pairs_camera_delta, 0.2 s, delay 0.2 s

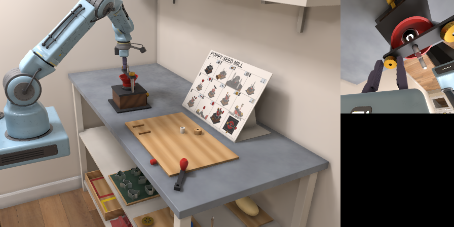R -219 -225 1647, -2 92 40, 7 40 -92, 31. Camera 644, 2 -92 -40

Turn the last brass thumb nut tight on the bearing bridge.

position x=-1 y=-1 z=+1 grip=-31
